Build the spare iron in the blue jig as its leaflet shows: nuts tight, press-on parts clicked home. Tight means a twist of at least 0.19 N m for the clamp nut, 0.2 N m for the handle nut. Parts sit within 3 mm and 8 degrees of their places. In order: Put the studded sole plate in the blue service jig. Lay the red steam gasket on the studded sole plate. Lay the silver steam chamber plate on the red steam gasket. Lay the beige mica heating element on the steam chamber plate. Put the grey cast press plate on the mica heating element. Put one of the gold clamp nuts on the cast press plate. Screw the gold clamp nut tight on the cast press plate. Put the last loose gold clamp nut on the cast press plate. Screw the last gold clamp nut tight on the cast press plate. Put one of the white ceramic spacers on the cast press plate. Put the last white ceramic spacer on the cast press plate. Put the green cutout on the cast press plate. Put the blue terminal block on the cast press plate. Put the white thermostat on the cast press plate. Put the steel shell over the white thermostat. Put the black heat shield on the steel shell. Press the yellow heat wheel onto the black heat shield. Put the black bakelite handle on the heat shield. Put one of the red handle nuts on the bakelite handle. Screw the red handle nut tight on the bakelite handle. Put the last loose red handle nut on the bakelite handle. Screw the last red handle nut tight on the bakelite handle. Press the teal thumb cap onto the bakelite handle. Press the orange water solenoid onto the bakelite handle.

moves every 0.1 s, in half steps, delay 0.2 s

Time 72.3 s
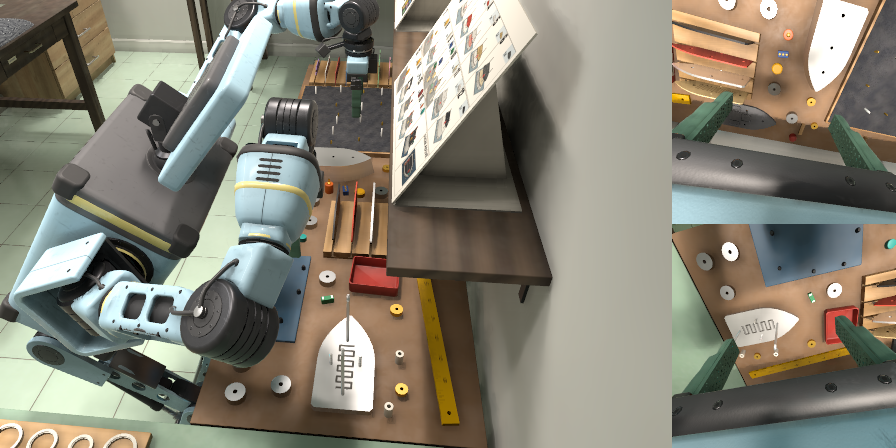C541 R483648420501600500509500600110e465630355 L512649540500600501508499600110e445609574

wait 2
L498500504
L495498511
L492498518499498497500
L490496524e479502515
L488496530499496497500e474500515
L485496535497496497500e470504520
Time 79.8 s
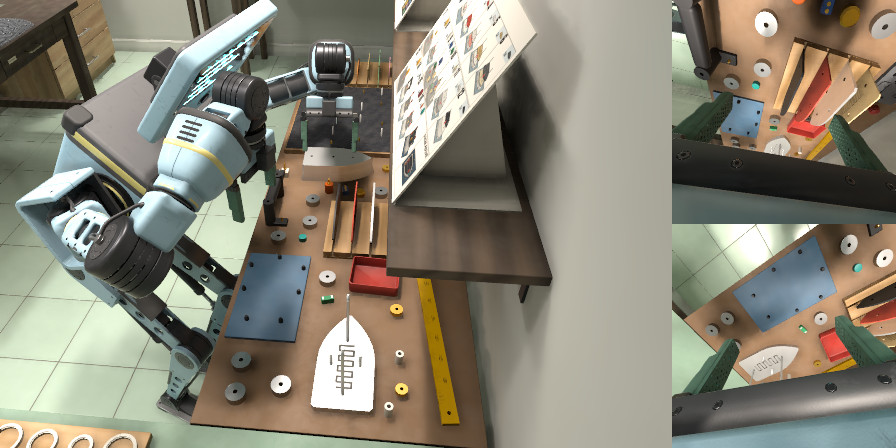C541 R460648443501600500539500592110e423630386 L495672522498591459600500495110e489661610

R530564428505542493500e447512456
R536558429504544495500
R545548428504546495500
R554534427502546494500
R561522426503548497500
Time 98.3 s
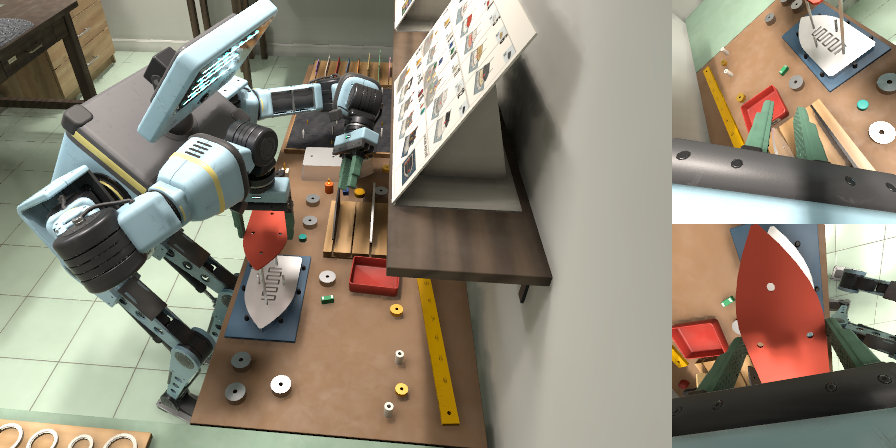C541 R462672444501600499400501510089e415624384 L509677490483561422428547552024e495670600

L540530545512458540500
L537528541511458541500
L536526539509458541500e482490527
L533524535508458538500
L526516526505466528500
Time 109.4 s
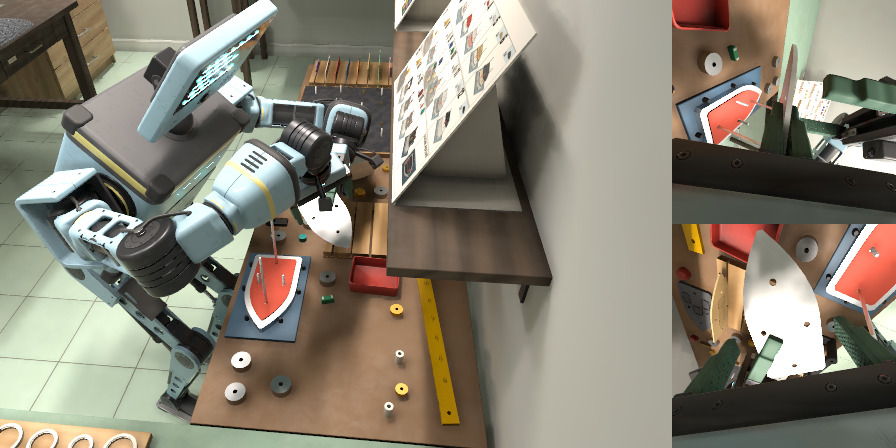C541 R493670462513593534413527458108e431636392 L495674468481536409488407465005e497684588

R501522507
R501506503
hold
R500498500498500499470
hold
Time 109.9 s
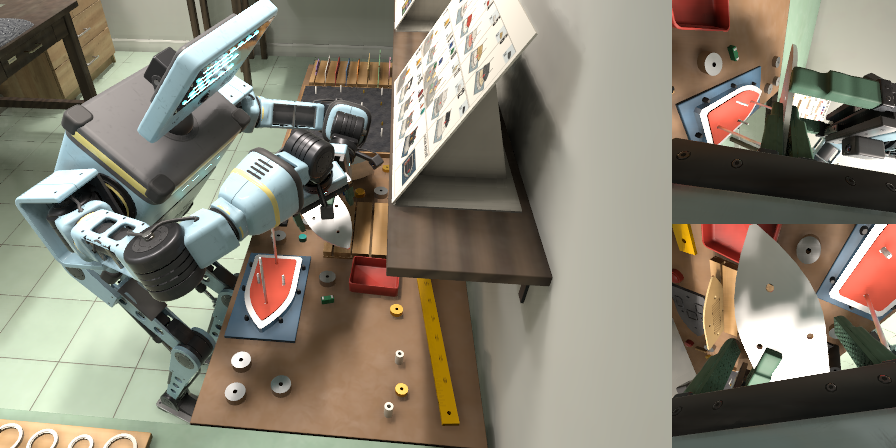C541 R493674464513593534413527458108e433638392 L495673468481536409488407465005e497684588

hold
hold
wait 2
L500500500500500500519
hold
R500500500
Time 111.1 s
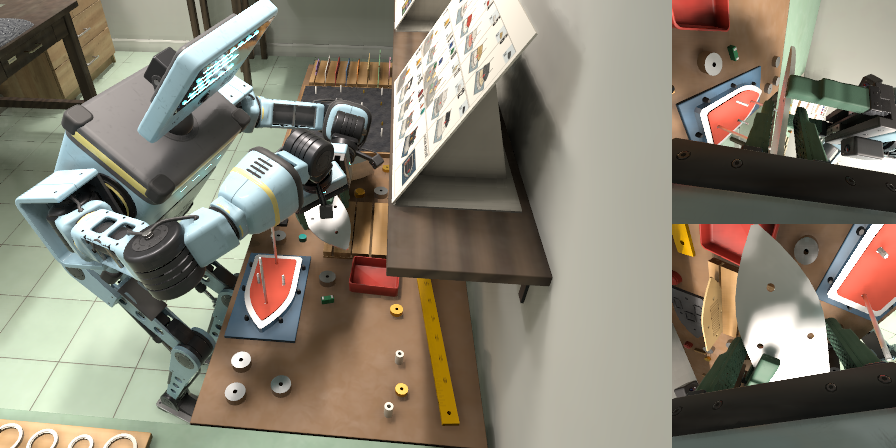C541 R490673463509594532411522461089e431636392 L497673469481536409488407465024e497684589

R504500502501498498500 L502500501500500500500
R515506506505494493500 L512502507
hold
R508500508 L508500508500494500503
hold
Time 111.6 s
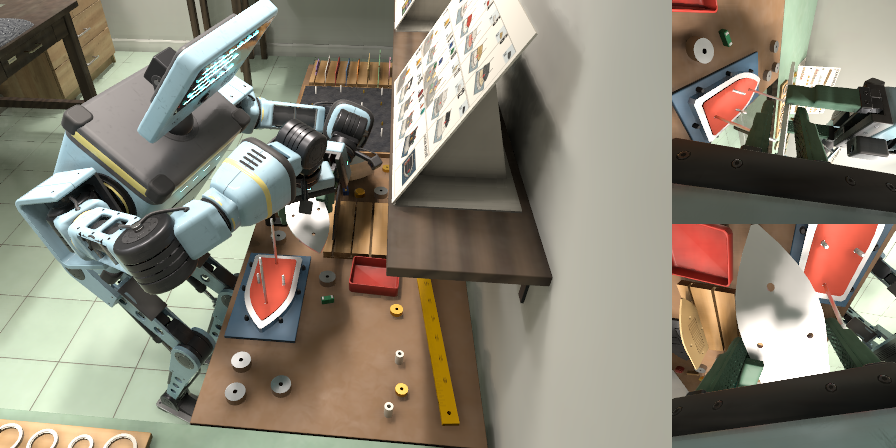C541 R485671462502596529406512469089e431635392 L493671468474536410486407467024e498685587

R495498496499502502500 L500500500500498500497
R464494483491510516500 L509494521
R425490462483522530500 L516488544
R415484445476532527500 L517482553
R425480432470536515500 L517484548e486488540
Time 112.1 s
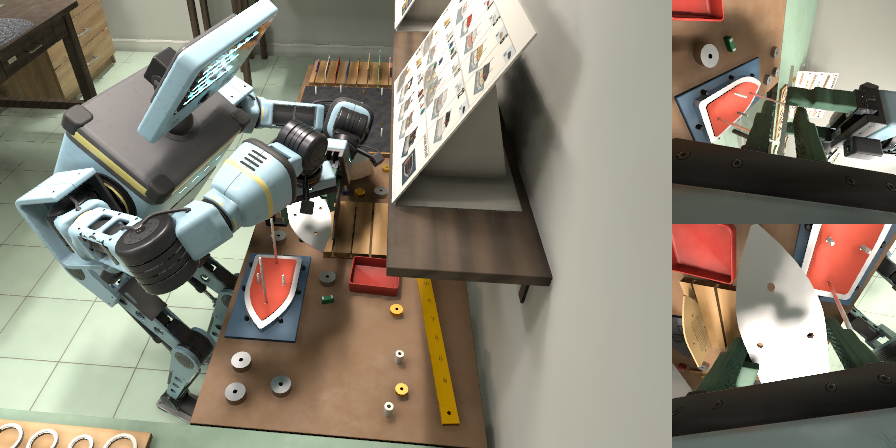C541 R477670458494597523403500476089e428632390 L495670473476536410486407467024e496684591

R437498437468538498500 L511490531
R451522451468536482500 L504496510
R471522471478524484500
hold
hold
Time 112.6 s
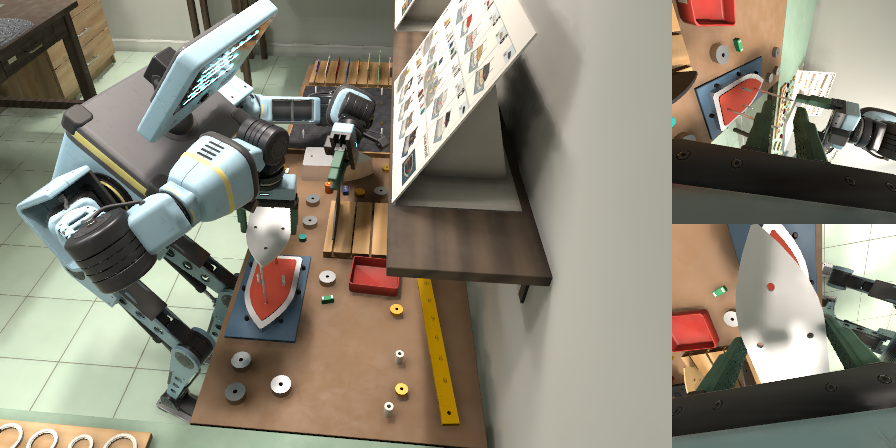C541 R462671444500600500400500507089e415625384 L497668480476536410486407467024e494683596

hold
hold
hold
L499500502
hold
hold
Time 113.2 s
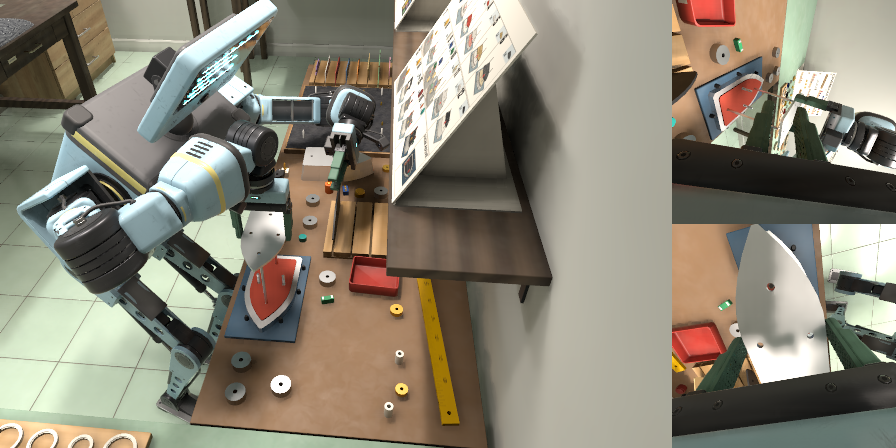C541 R462672444501600499400501509089e415625384 L497668480476536410486407467024e494683597

hold
R500506500
R502512501
R502516501501500503500
R500514500
R500508500500500500500
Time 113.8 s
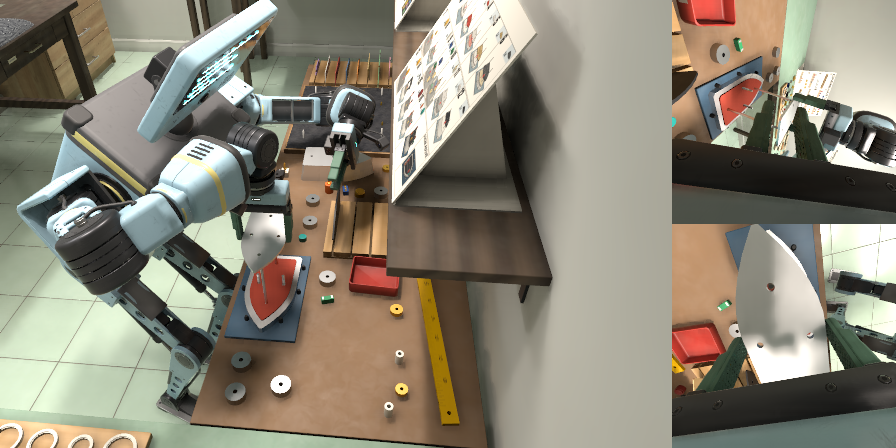C541 R462673444501600499400501509089e416626383 L497668480476536410486407467024e494683597

hold
hold
R500530500e502508496
R500560500e505518493
R500572500
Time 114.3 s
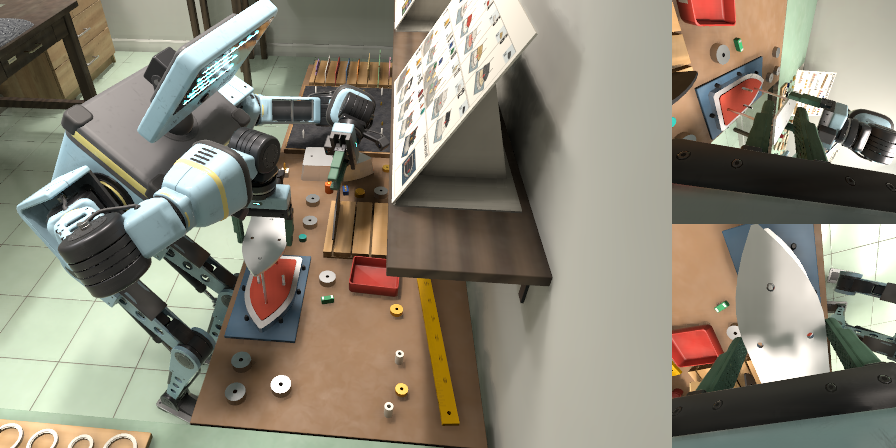C541 R463676444500600499400500509089e416627383 L497668480476536410486407467024e494683597

R500570500
R498572499
R500568500
R500556500
R499542502
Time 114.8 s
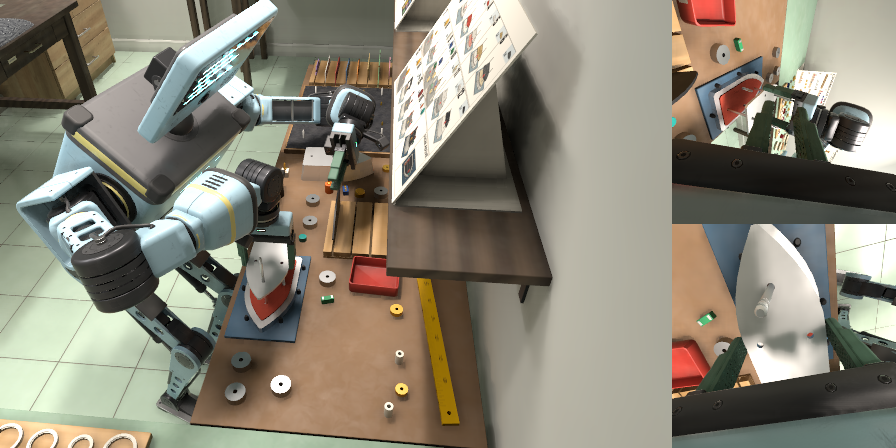C541 R463696444500600499400500509089e419636381 L497668480476536410486407467024e494683597

R499536502
R500532500
R500520500
R500506500
hold
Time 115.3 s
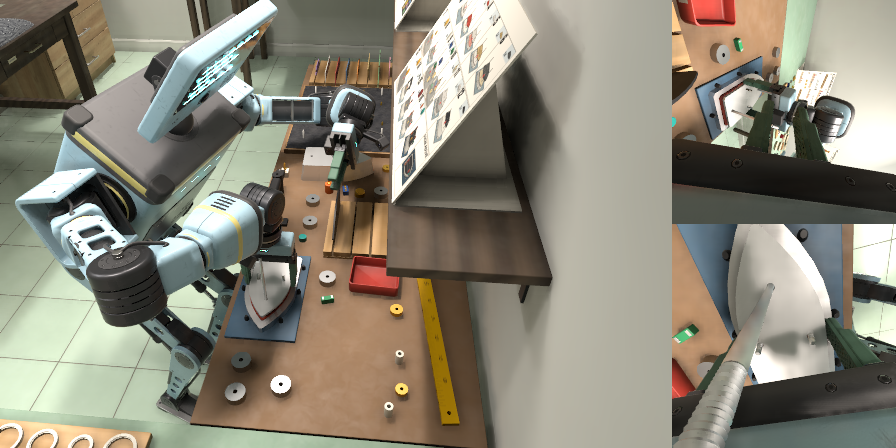C541 R463707444500600499400500509089e421641381 L497668480476536410486407467024e494683597

hold
R500500500500500500514
hold
hold
R500498500
hold
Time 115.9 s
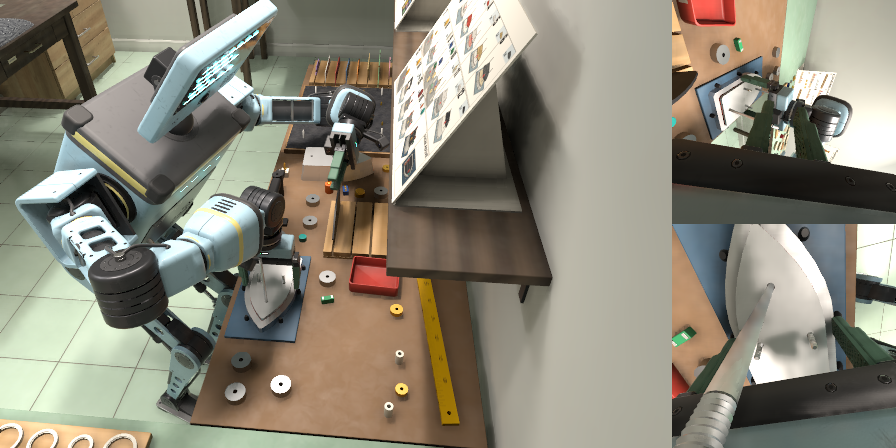C541 R463707444500600499400500509103e421641381 L497668480476536410486407467024e494683597

hold
hold
R500472500e493480501 L505504504510490524500
R500444500e490468504 L510506506517480546500
R500432500e488468504 L513506510518476555500
R501432498501496503500e488470504 L511506509518474555500
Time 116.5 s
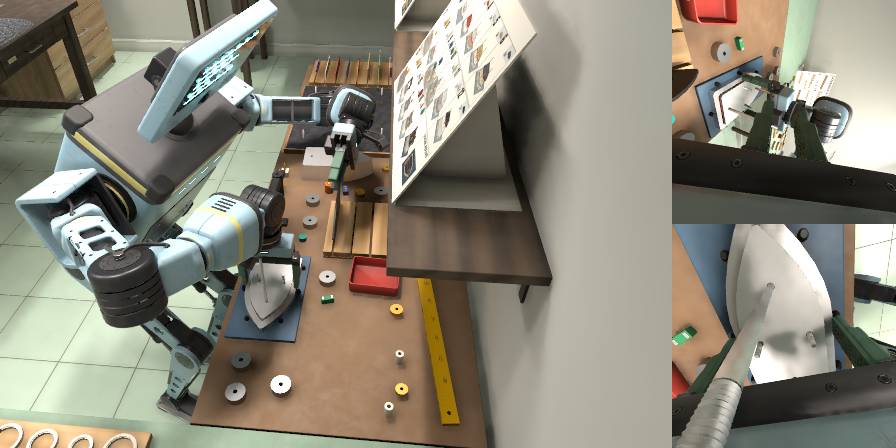C541 R463701444500600499400500509103e420637381 L499669481476537410505408460024e494681597

R509424499504478506500 L514508508520474556500
R518414499504458510460 L514508508521474554500
R531412489506452511460 L514508508518472555500
R542416477506454511460 L515508511518472555500e497482512
R552438454506456507460 L515508511519472553500
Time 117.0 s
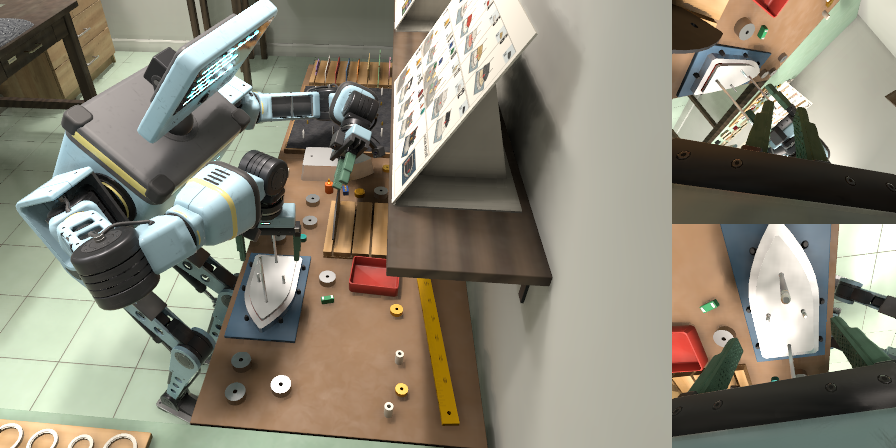C541 R466679443494600502402494483079e420631384 L502671484478541411559433455024e493678600

R559464436503458503471 L516508509519472553500
R560500423500464500500 L516510509516470554500
R560524419498470495500 L517510511516470554500
R560540419497476492500e506526492 L517510511517470553500
R558548423495480491500e505524493 L517510511517470553500
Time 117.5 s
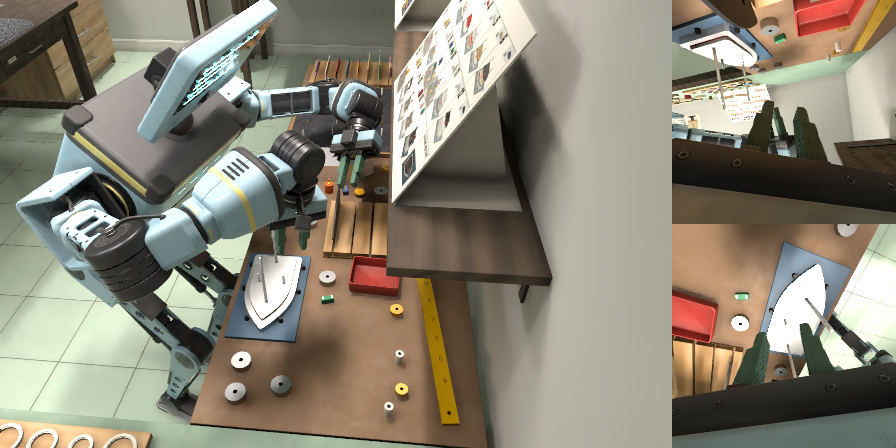C541 R480671428489599502413492452036e423634385 L506673486480544412591475467024e493674603

R560552425492484488500e507526494 L519510512517470553500
R561552426492486488500e508526497 L519510512516468554500
R565552427490488487500 L519508512517468553500
R569552429490488487500 L519512512515468552500
R574548431489490485500 L521512513515466552500
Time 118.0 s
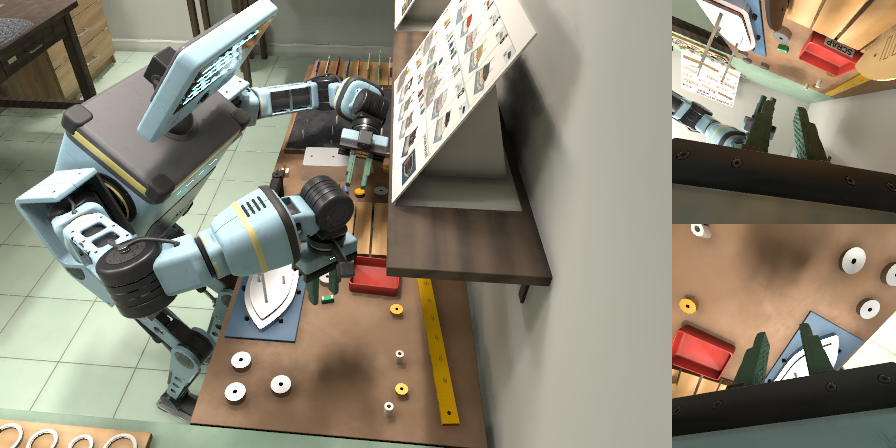C541 R498685406499600495422496437036e426641384 L511676490483549415595532499024e492671605

R577546435489492485500 L519510512515466552500e497486507
R581540436487492484500 L519508512515466552500e497486507
R583536437487492484500 L521510513513466551500e498488506
R579532442489494485500 L519512512512468548500e498490504
R576528447489496485500 L515510511512470544500
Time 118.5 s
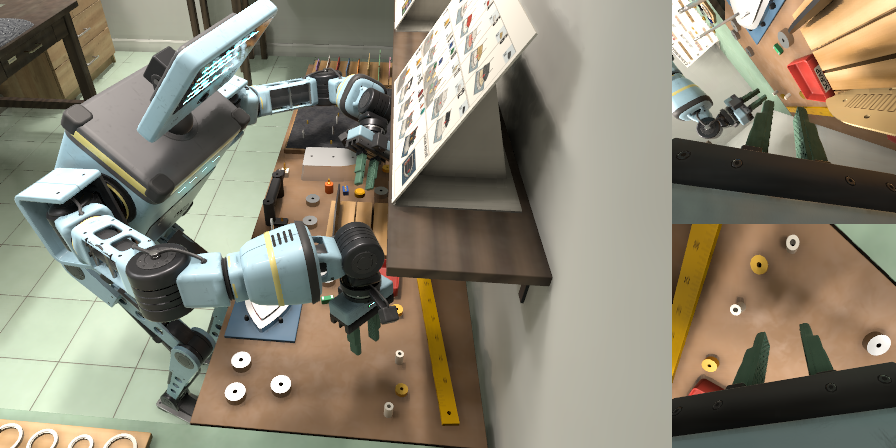C541 R518696388512598486428499431036e435648391 L517679493485552416564570533024e491668606

R557518461490496487500 L516508509512470544500
R528508484 L517508511511468546500
R509502495 L517508511512464548500
L517510511513462551500
L519510512511462550500
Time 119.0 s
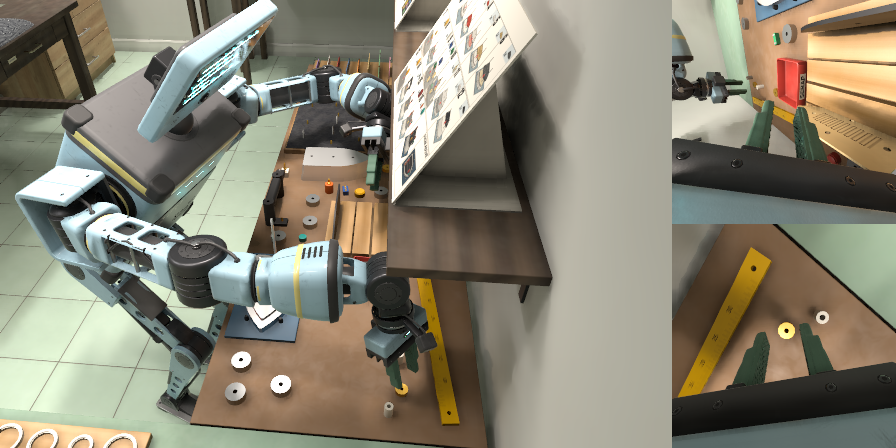C541 R529699380519596482430501429036e442652401 L521681496487555418521583552024e491666607

L519510512512462548500e498486504
L517510511512462548500e498484504
L515508511511462550500
L515508511510462550500
L516508509510460548500
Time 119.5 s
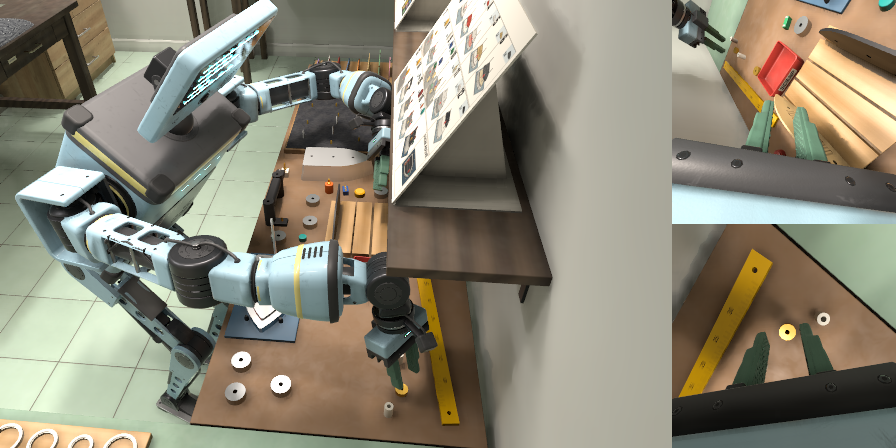C541 R529700380520596481430501429036e442652400 L526684500489559420457570557024e491663607

L516508509510460548500
L514508508510460548500
L511508509510458548500
L511506509510458548500
L513506510510458548500e501482498
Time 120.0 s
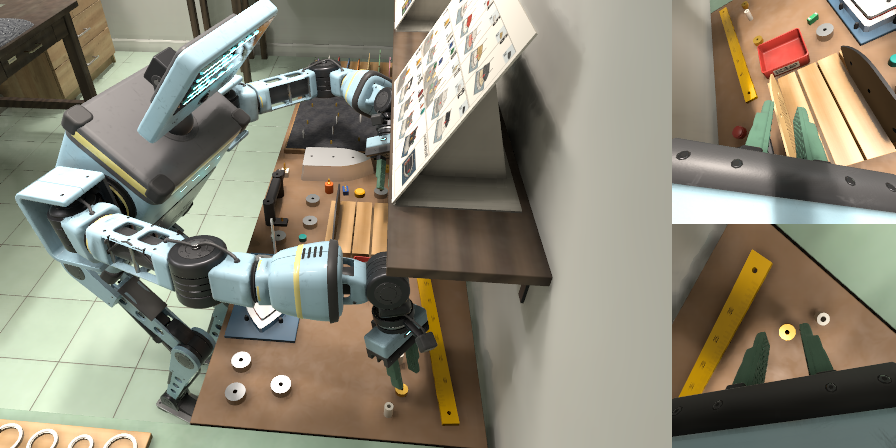C541 R529700380520596481430501429036e442652400 L530686502492562422417539540024e491661607

L514508508509458547500
L510506506506468537500
L505504504503484519500
hold
hold
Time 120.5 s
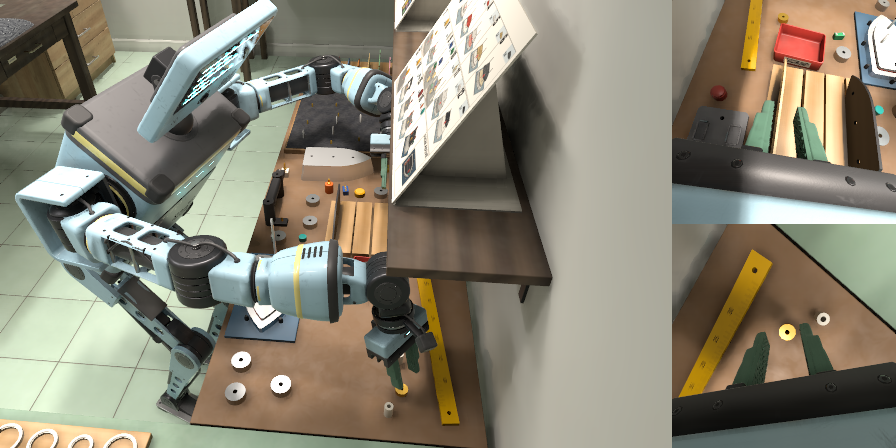C541 R529700380520596481430501429036e442652400 L533688504493565424400500508024e491659607

L500516494
L501532487
L500538485
L500538485501502498500
L500538485
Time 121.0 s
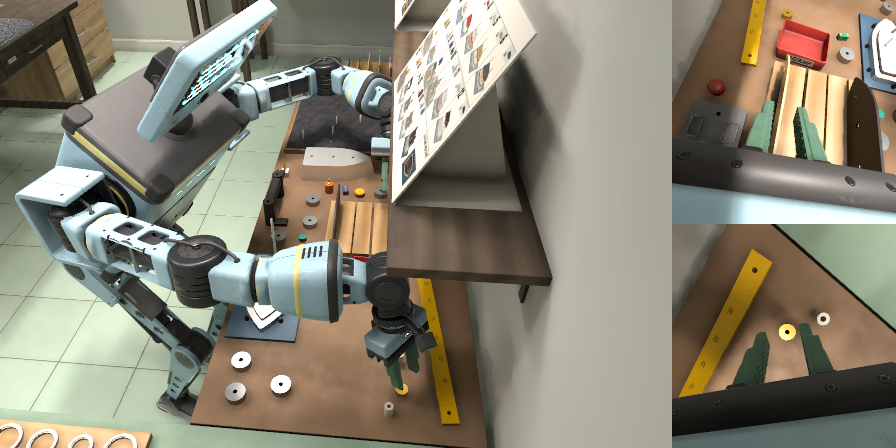C541 R529700380520596481430501429036e442652400 L533692502494565424400500508024e492661606

L502536486
L501522492
hold
hold
L500500500500500500476
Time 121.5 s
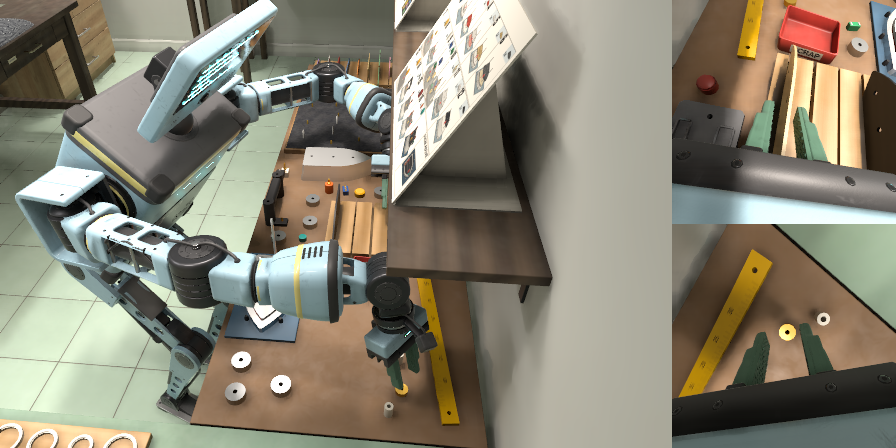C541 R529700380520596481430501429036e442652400 L533700499493565425400501509024e493664604

hold
hold
hold
hold
hold
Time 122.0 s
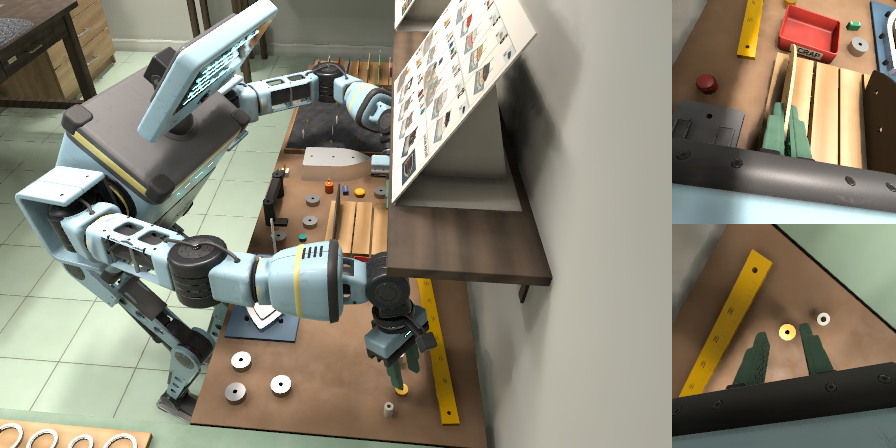C541 R529700380520596481430501429036e442652400 L533700499493565425400500509002e493664604

R495492522502504494540
R489486543504506486540
R484482550505506483540
R480480559508508482540
R477474575509510478537
R472468588509510478500
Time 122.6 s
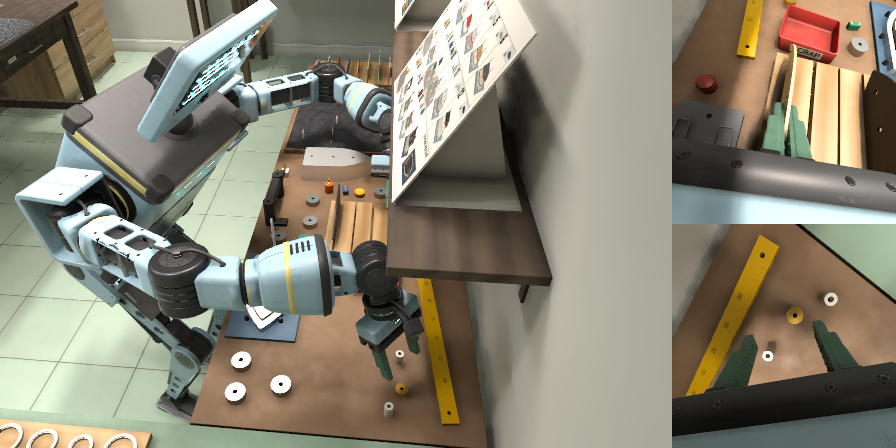C541 R527697389529594483427509432079e434649390 L533700499493565425400501509002e493664604

R470468592509508478500
R470468592509508478500e475478483
R471470590510506480500e482478490
R471470590510506482500e492480499 L500488500
R471468590510506482500e497482503 L500462500
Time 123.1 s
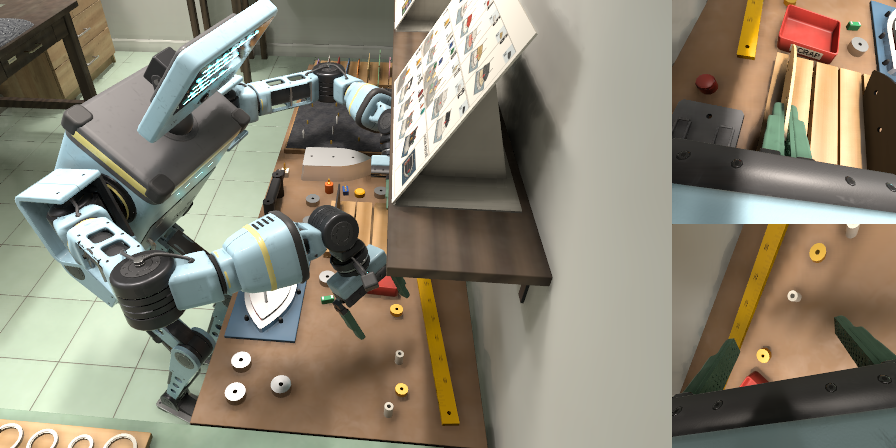C541 R519688415549586487427532440108e426644383 L533700499493565425400500509002e493664604

R471468590510506482500e503484508 L494442493495496507500
R468468591511506483500e507480514 L482436480484490522500
R469468589511506483500 L467444460477486534500
R471468590512506481500 L453454441477486540500e506500490
R473468591513506479500 L441456430477488540500e508498486
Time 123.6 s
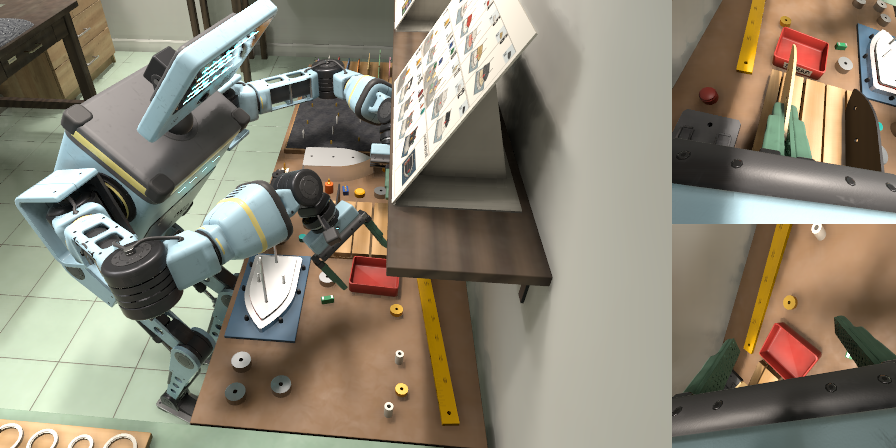C541 R511679439562578491430550449108e426638386 L529687495490557418401487503002e493661604

R471468590514506478500 L438456426476488542500
R471466590514506478500 L442458432477490545500
R470466592517506475500 L446458436476492546500
R476472572516506478500 L459464453481494540500
R489486537 L480482476489498521500
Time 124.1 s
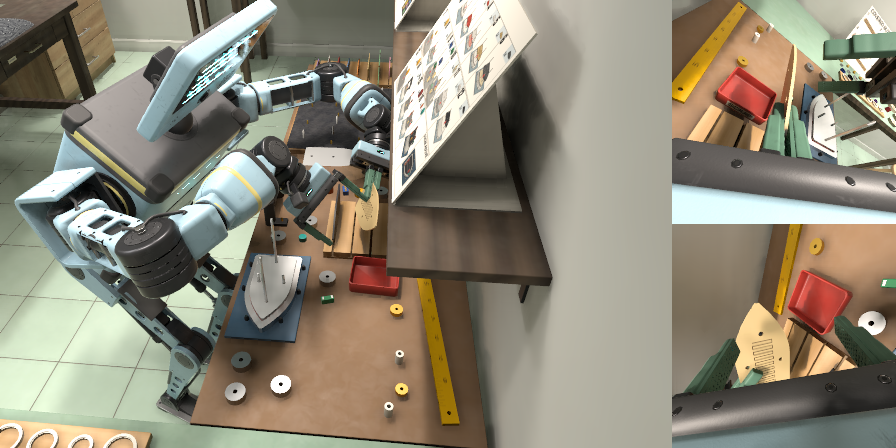C541 R504670462576565496439568459108e433634394 L515676477482534408412452500002e496663598

R498496510503500497500e500494504
L502500501
hold
hold
R519506495497502501500
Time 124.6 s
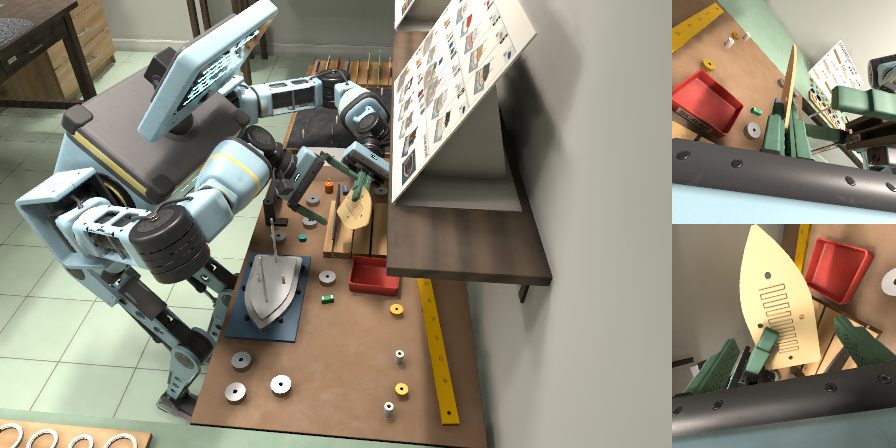C541 R502668469581559498444575464108e434633397 L511673473479525405419441502002e497665597

R536512491496502500500
R542520494496502500500
R534522497
R520514500
hold
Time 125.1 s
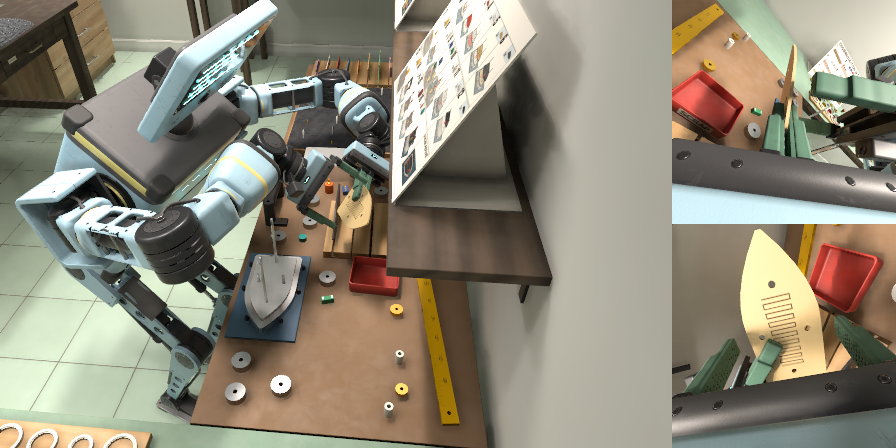C541 R509671468580559495443574463108e437636399 L511673473479525405419441502002e497665597

hold
R500500500500498500469
hold
R500502500500500500500
hold
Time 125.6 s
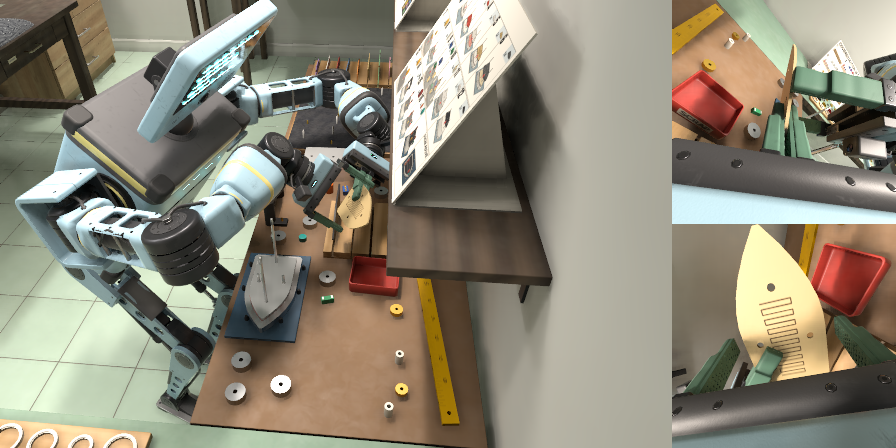C541 R510672468580559496444574463097e437637398 L511673473479525405419441502002e497665597

hold
hold
L500500500500500500521
hold
R500498500 L500500500
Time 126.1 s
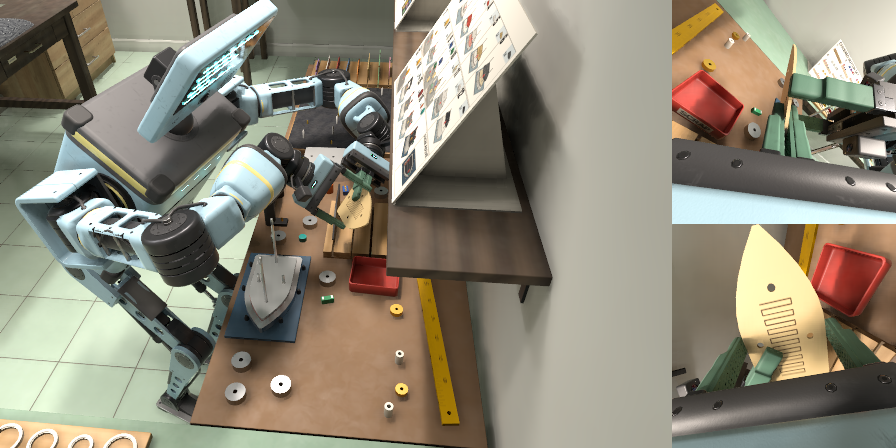C541 R510672468580559496444574463089e437637399 L511673473479525405419441502019e497665597

hold
L503494514
L512484540
L518476560e479490541
Re498496499 L519474562e477488540
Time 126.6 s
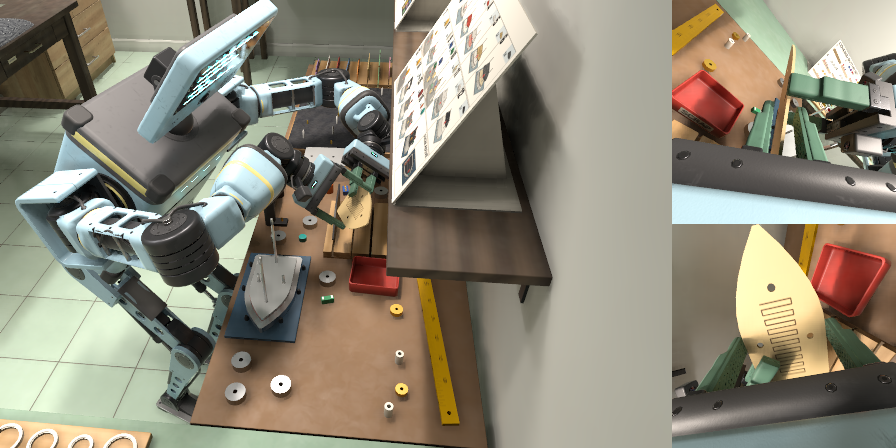C541 R510672468580559496444574463089e437637399 L513671478479525405419441502023e495665600

L521484565506502496500
L520500571518504488500
R491506501504504512500 L528530568529508482500
R477514503511510535500 L546564556538510477500
R465518505513514551500e508492516 L563582537541512476540
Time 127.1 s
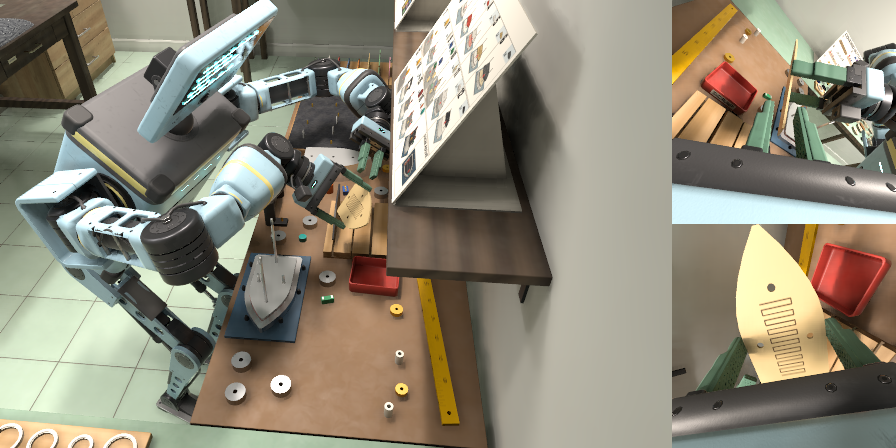C541 R509672468578562496441572464089e437637399 L518670495479538410415447498023e489661609

R460516503514516556500e508488518 L576582521540514478540
R456508497514518556500 L583576513542516477540
R453502487511520557500 L589572509545516475540e541478417
R447492476509520556500 L589564509548516474540e539472408
R437480463507522555500 L585556514551518471500e530472407
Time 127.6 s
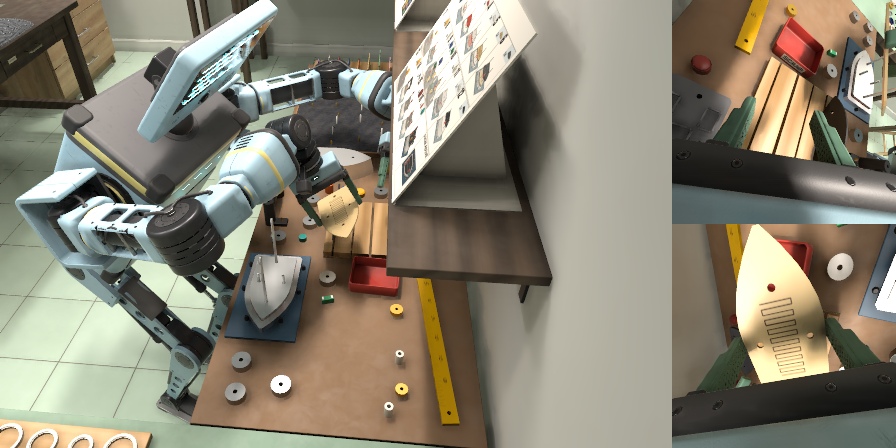C541 R498676467537593497408536484089e439635403 L539692502480573435405469494076e498658595

R427470448503522549500 L571544521553518472500e524472411
R421466439502520538500 L554534531555518473500e516472424
R416468437502516527500e449472451 L538524540557518474500e507472438
R413474438501512518500e436470441 L524516547558518476500e504468454
R417492444500510504500 L514510538544514482500
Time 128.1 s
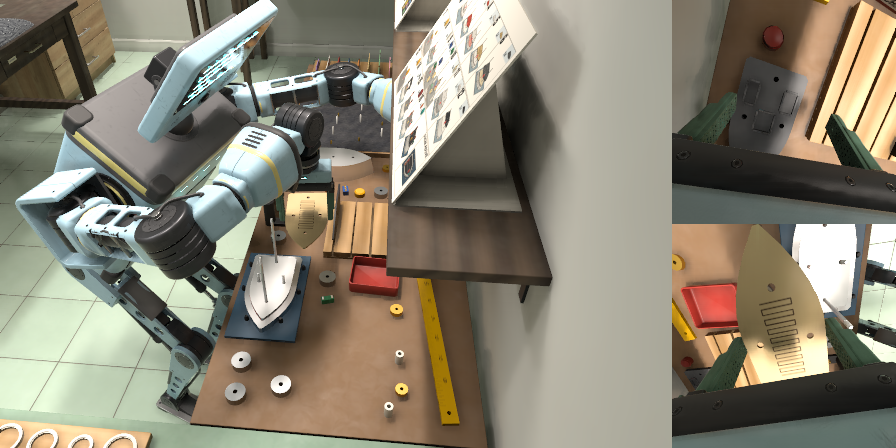C541 R478669454498600499400498502089e433631396 L556703510493598480400494502102e503651573

R424524453501508492500 L506504518521506491500
R444532468500506489500
R473518487
hold
hold
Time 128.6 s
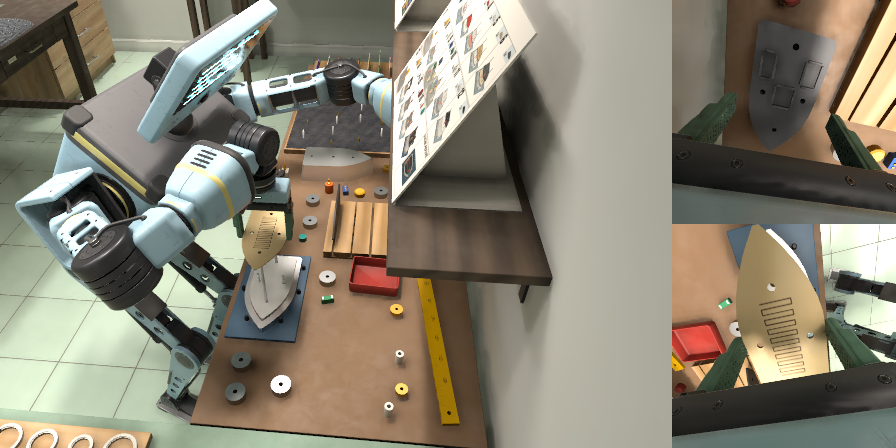C541 R462672444501600500400501509089e419632382 L558704515500600500400500508102e503647570

hold
hold
R501508498
R503514499501498498500
R502516501
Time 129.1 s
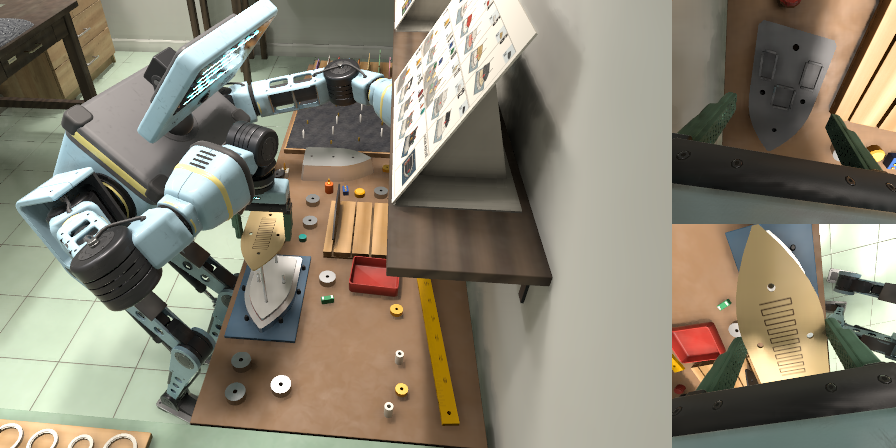C541 R462673444501600499400501508089e419632382 L558704515500600500400500508102e503647570

R500514500
R500510500
hold
hold
hold
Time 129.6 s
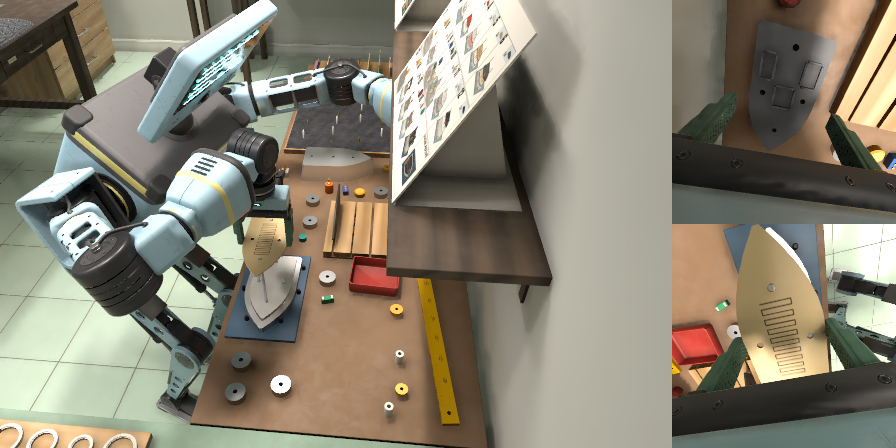C541 R462676444501600500400501508089e419634381 L558704515500600500400500508102e503648570

R500530500
R500560500
R500574500
R500572500
R500572500
R500568500
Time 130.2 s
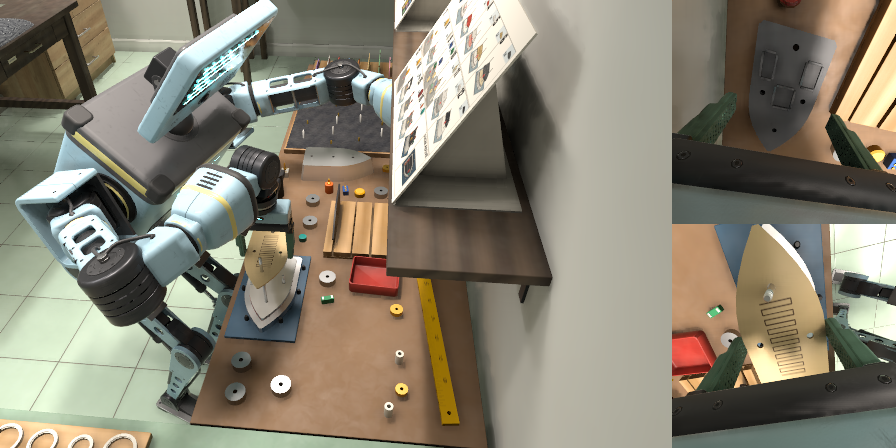C541 R463688444501600500400501508089e420642380 L558704515500600500400500508102e503648570

R500552500e503522497
R500536500e502512496
R500530500e501512498
R498528499
R500516500
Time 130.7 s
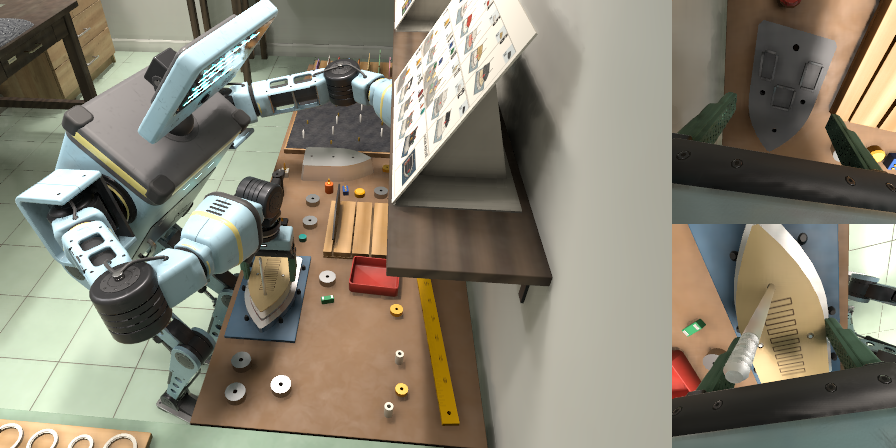C541 R463703444501600500400501508089e421648379 L558704515500600500400500508102e503647570

hold
hold
hold
R500500500500500500514
hold
hold
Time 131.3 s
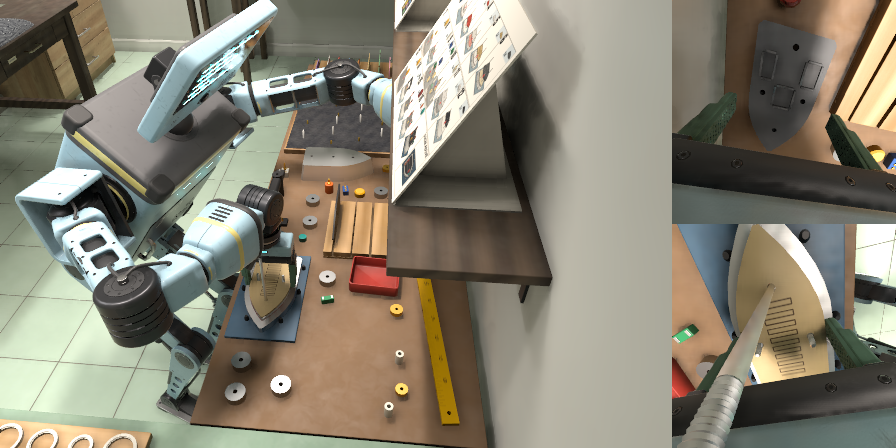C541 R463706444501600499400501508092e422649379 L558704515500600500400500508102e503647570

hold
hold
hold
R500468500 L501522498500502500500
R500438500 L503546499
R502426501501494503500 L503556499
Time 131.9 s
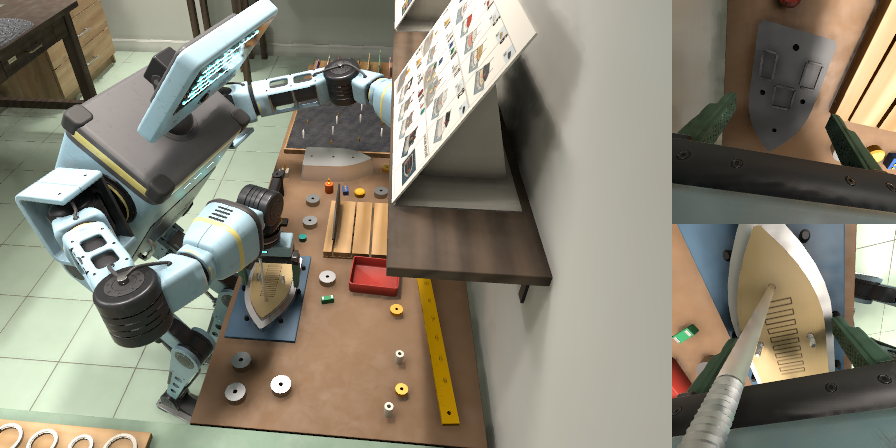C541 R463701444501600500400501508103e421648379 L558707515500600500400500509102e504648569

R504424500502484505500 L503548499500502500500
R515412495502468510500 L501528498
R527404492505456513460 L500510500500500500460
R542410477506450511460 L500500500500500500460
R555426458505452509460e511474520 L500500500500500500460
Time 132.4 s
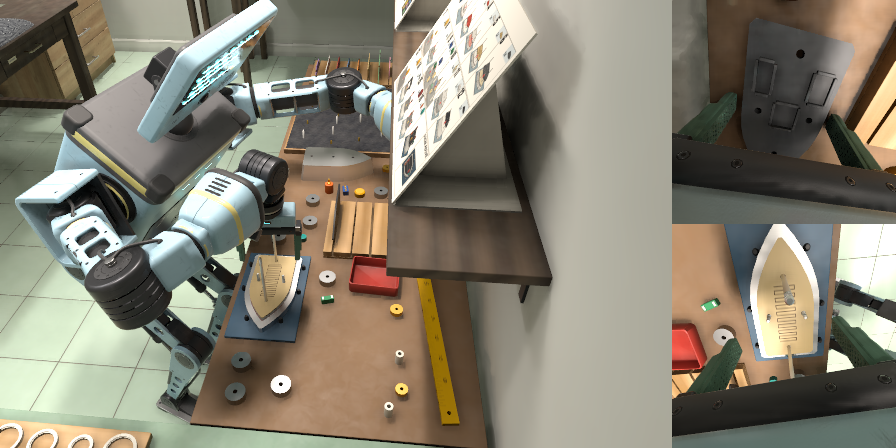C541 R466680443494600502401495486099e422639382 L558715515500600501400500510097e504653569

R563462433505456504460e502476512 L500500500500500500490
R564496419503462499466e501494503 L500500500500500500490
R565526412498470495500e500516494 L500500500500500500490
R564544414495474491500
R563554416493480491500
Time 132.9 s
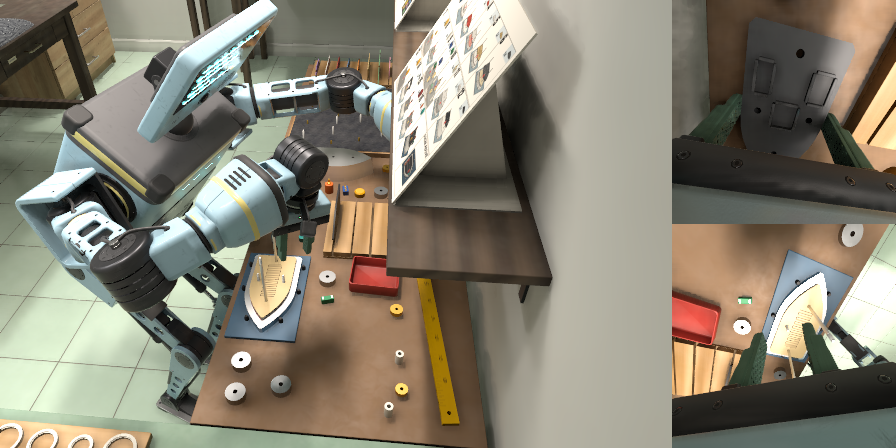C541 R482672425490600502414493449036e424637384 L558716515500600501400500510089e504653569

R564556419492484488500
R567556422490484487500
R571556424488486486500
R577554426489488485500
R580550427487490484500
